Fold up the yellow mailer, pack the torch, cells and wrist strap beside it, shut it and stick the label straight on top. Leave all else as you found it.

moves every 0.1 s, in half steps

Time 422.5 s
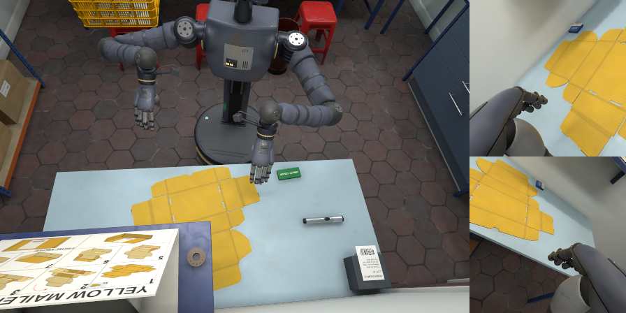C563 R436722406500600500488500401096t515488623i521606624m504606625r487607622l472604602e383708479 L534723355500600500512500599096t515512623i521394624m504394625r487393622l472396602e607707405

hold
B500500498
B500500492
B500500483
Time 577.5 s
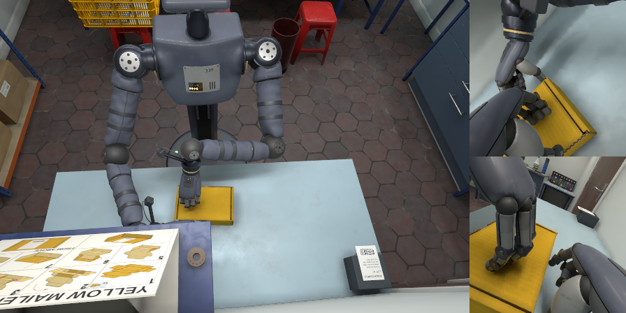C563 R478753307524593528597475499059t516496624i515597626m506543574r490540566l479538559e408721360 L473743335502599516513484598050t515483624i520418625m504418625r487420622l472418609e551715371

L502514504i501497500l500496500
L500500500500500500500
Rt501501501 Li501497501m500499501l500499500
hold
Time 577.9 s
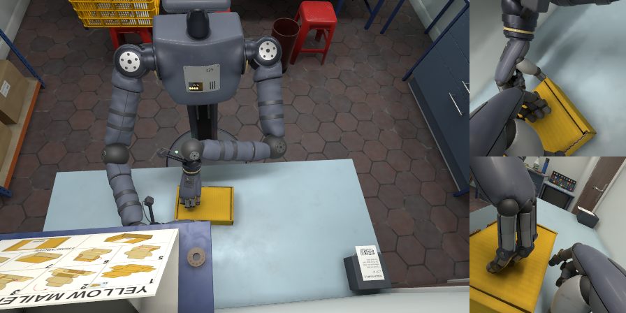C563 R478753307524593528597475499059t516496624i515597626m506543574r490540566l479539559e408721361 L473743335501599516512484598059t515490625i521417625m504416625r487415622l472414609e551714371

hold
Rt500501500 Li500497500m500499500
Rt500500499 Li500497500
R502500499 L501506502
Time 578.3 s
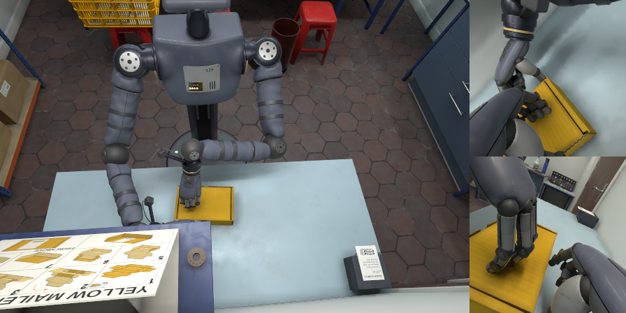C563 R478753307524593528597475499058t515497625i515597626m506543574r490540566l479538559e408721360 L473743335501599516512484598059t515491625i521416626m504416625r487415622l472413609e551714371

R504500498 L502512504504502498500
L502498504
L502474504i500497500e498480488
L500452500e500458475
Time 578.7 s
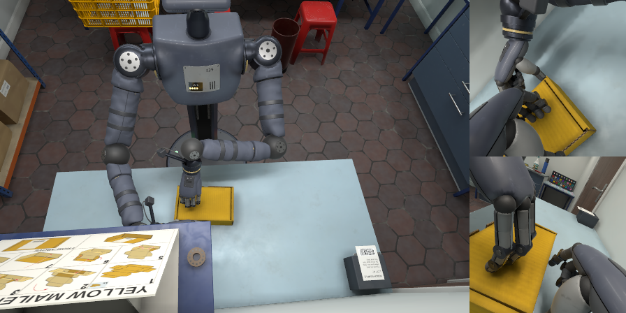C563 R478753307524593528597475499059t515497624i515597626m506543574r490540566l479538559e408720360 L474741336502599517513483598061t515491625i521414626m504415625r487415622l472413609e551712370

R501500502 L498442501i500501500e502446470
L498458501i500502500e502460478
Li500502500
hold
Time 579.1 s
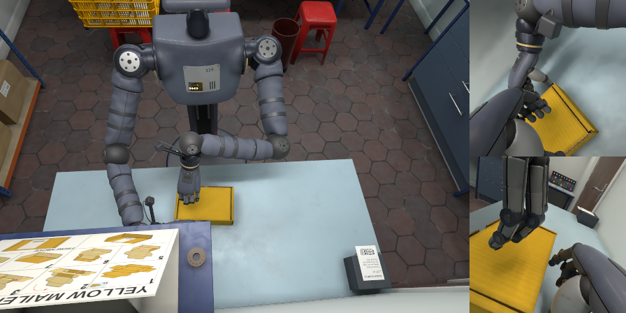C563 R478753307524593528597475499059t515497624i515597626m506543574r490540566l479538559e408721360 L473733336502598517513483598060t515491625i521415626m504415625r487415622l472413609e552704365

hold
hold
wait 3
R501498502
hold
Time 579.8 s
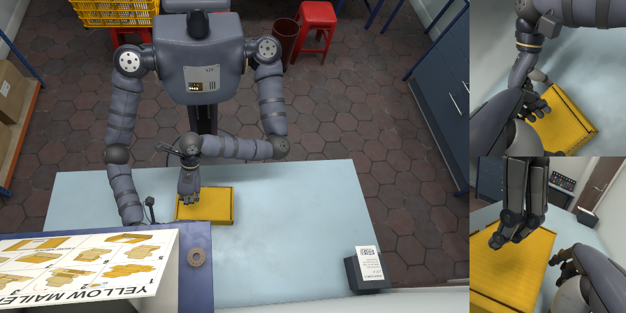C563 R478753307524593528597475499059t515497624i515597626m506543574r490540566l479538559e408721360 L473733336502598517513483598060t515491625i521415626m504415625r487415622l472413609e552705366

R500500500t500500501
Rt500500501
R497490499496502497500t500508501i500495500 L515498499497500499500t500495500i500505500m500506500r500506500l500507500e515492499
R489462497488508490500t500511500i500489500 L556498495490498498500t500489500i500511500m500512500r500512500l500512500e560474502
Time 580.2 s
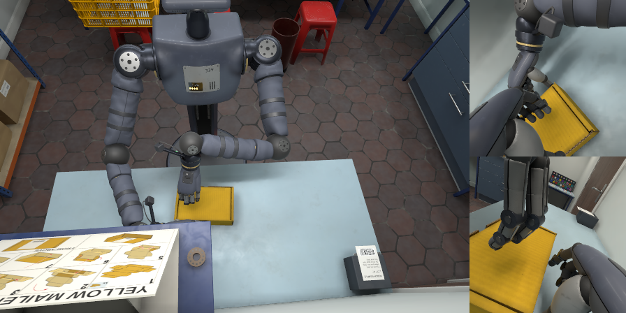C563 R478752307525593527597474499056t515498625i515596626m506543574r490540566l479539559e408721361 L475733336503599517513483598058t515490625i521416626m504417625r487417622l472415609e553704365

R478440496481514485500i500489500 L593500491482496496500t500489500i500511500m500511500l500506500e594476515
R470436498479516486500t500508499i500490499 L609500492479494495500t500494499i500503499m500501499r500504500l500503500e600488531
R464444505482514496500t500510500i500489500 L609500492481494494500t500501500i500502500m500501500r500501500l501502500e597496541
R456456512487512509500t500510500i500488500 L608500490481494494500t500498500i500503500m500502500r500501500e596492549
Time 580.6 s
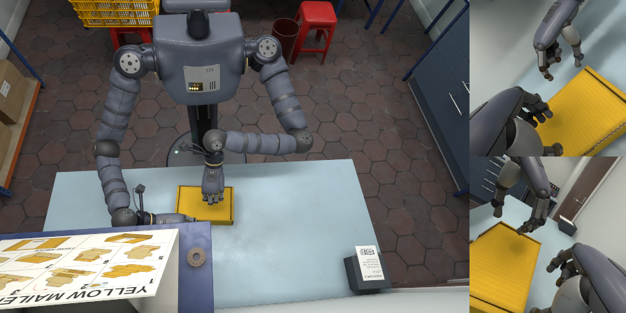C563 R472739306534593510594467493036t515511624i515581625m506543574r490540566l479538559e397722367 L497733333506600502509497600041t515480624i521425625m504424625r487426622l472423609e574700371

R448466517491508521500t500510500i500488500 L606502491479494495500t501487498i500509499m500506500e594490557
R443472521493506529500t500509500i500488500 L606502491479494495500t500499500i500501500m500501500e587496565
R441474525494506535500t500509500i500495500 L608500490479496495500t500502500e583498576
R441478525495508537500t500509500i500495500 L607502488479496495500m500499500
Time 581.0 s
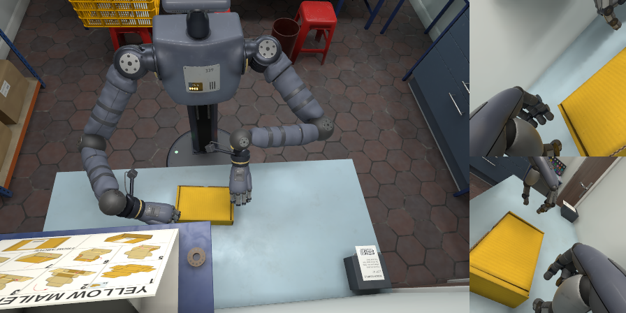C563 R459733310514599502598486489017t515523625i515567626m507543574r490540566l479538559e385716369 L521733330509599487505513599034t515477624i521429625m504428625r488427622l473425609e594699386

R449480523496506531500t500505499i500493499m500500499r500500499l500501500 L606504487478494493500i500499500
R471488513500502516500t500501500i500499500m500501500r499500500 L604504487478494493500
Rt500505499i500496499 L603506486479494495500
R500502500501500502500t501514496i502488496m500500498r500500498l500500498 L604508483477494494500
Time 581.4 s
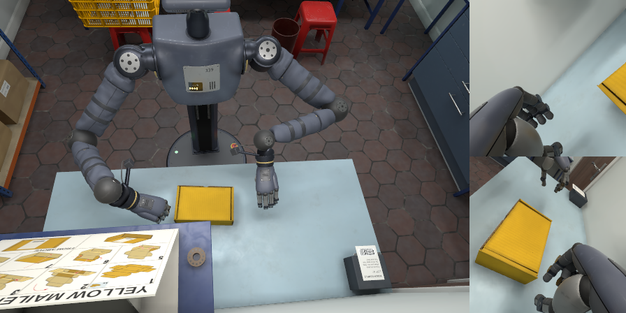C563 R452730313500600500599500486011t515528624i515564625m507544574r490540566l479539559e380712369 L544734327514595472502529596036t515479624i521428625m504428625r488427622l473425609e608696405

Rt500501500i500499500m499500500r501500500l500500501 L603508481477494494500e539474574
Ri499505501r500500501l500500501 L602508479477494494500e531474567
Rm500500501 L600510479477492494500e525478559
L600512479477492494500
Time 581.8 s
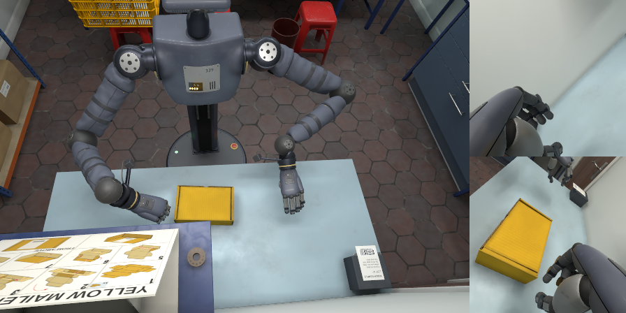C563 R452730313500600500599500486008t515530624i515563625m506544574r490540566l478539560e381712369 L567735322520587456499545589036t515479624i521428625m504428625r488427622l473425609e616691420

L600512476474494494500
L600514474474494494500
L597516473475492495500
L596516472474492494500
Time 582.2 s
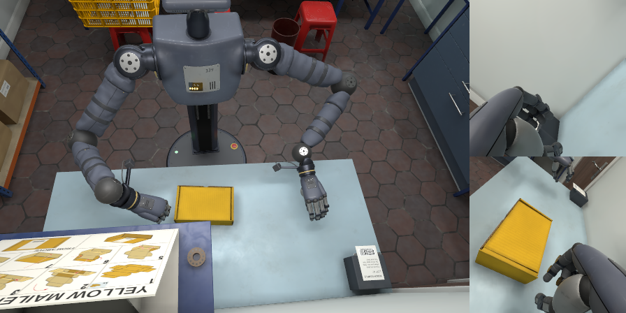C563 R452730313500600500599500486010t515529624i515564625m506544574r490540566l478539560e381712369 L589738316526577441497561579036t515479624i521428625m504428625r488427622l473425609e617690428

L598516471474494494500
L597518469474494494500e494520497
L595518470474492494500e490526490
L594516468471492493500e485534481
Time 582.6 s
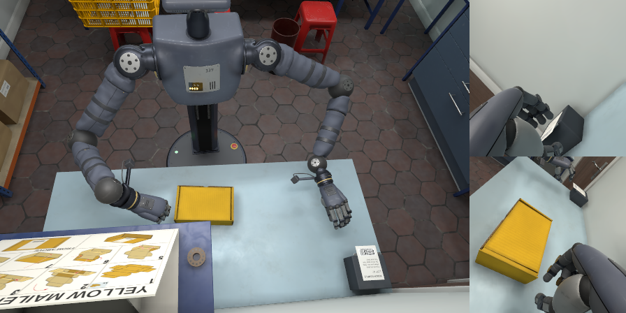C563 R452730313500600500599500486010t515529624i515564625m506544574r490540566l478539560e381712369 L611741308533562429496576565036t515479624i521428625m504428625r488427622l473425609e616695427

L594518468471492493500
L596518467474492494500
L583514474477494494500
L545506487
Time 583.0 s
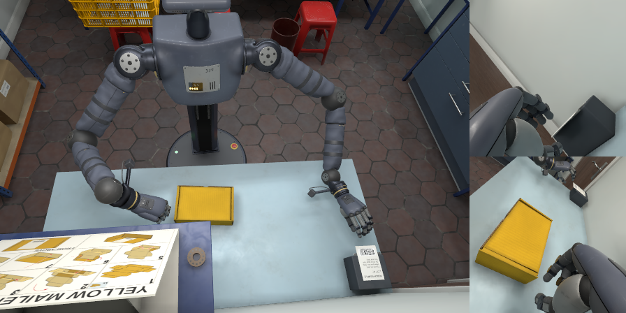C563 R452730313500600500599500486010t515529624i515564625m506544574r490540566l478539560e381712369 L632745301540546420497587549036t515479624i521428625m504428625r488427622l473425609e611704420

L512500496
L500498500
hold
L502500495t500495500i500505500m500505500r500505500l500505500
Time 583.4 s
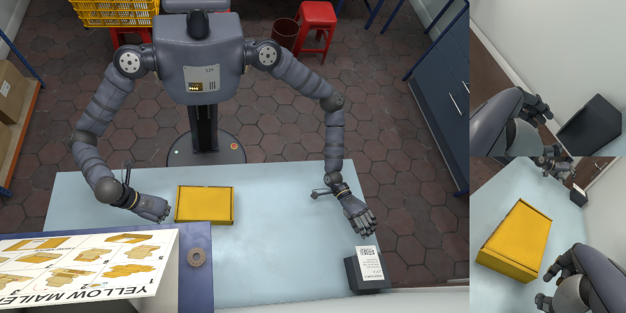C563 R452730313500600500599500486010t515529624i515564625m506544574r490540566l478539560e381712369 L633745301540544420498588548036t515479624i521428625m504428625r487427622l473425609e610704419

L501502481
L501504468i500505500m500505500r500505500l500505500
L500506462t500496500i500505500m500505500r500505500l500505500
L502506461i500505500m500505500r500505500l500505500
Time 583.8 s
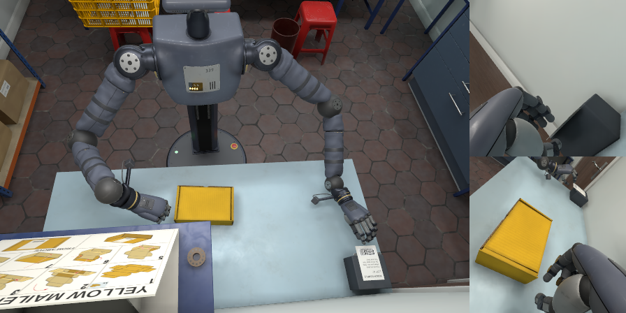C563 R452730313500600500599500486010t515529624i515564625m506544574r490540566l478539560e381712369 L634745296540544420498588548026t515474624i521433625m504433625r488433622l473430609e607707413

L503506462t500497500i500505500m500505500r500505500l500505500
L501504468t500496500i500505500m500505500r500505500l500505500
L500502482i500505500m500505500r500505500l500505500
Lt500496500i500505500m500505500r500505500l500505500
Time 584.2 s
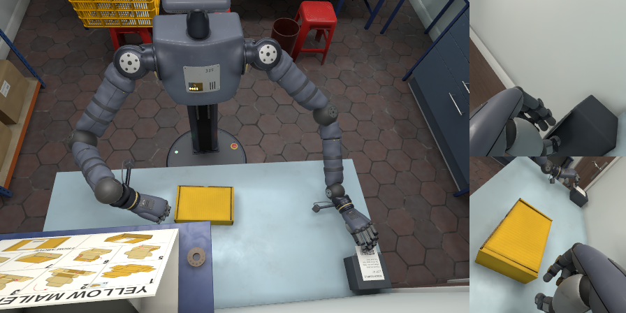C563 R452731313500600500599500486010t515529624i515564625m506544574r490540566l478539560e381712369 L634747288540545420498588548014t515469624i521440626m504440625r487440622l473438609e603709407

Lt500496500i500505500m500505500r500505500l500505500
Lt500496500i500501500m500505500r500505500l500505500
Lt499496500m500505500r500505500l500505500
Lt499496500m500504500r500504500l500504500
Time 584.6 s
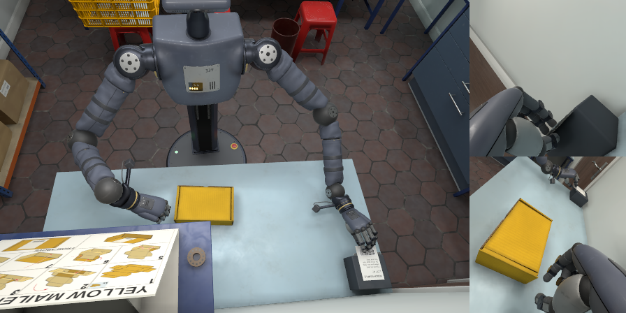C563 R452730313500600500599500486010t515529624i515564625m506544574r490540566l478539560e381712369 L634747288540544420498588548005t515465624i521442626m504446626r487446622l472444609e603709407

Lt500496500m500500499l500503500
Lt500495500m500500499
Lt500495500
Lt500499500i500502500r500502500l500501500
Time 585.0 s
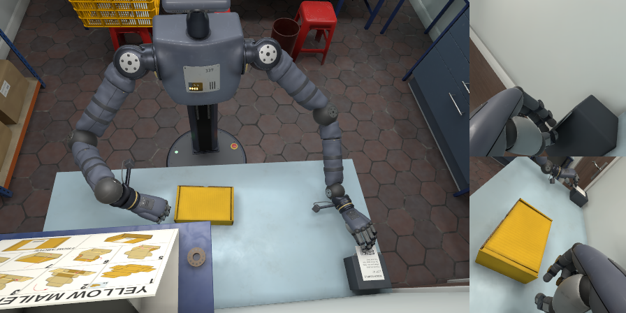C563 R452730313500600500599500486010t515529624i515564625m506544574r490540566l478539560e381712369 L634747288540544420498588548001t515460624i521442626m504446625r487449622l472447609e603709407

Lt501494497i500506498m500503499
Lt501492497
Lt501490497i499507498m500505499r500502500l500502500
Lt501490497i499507498
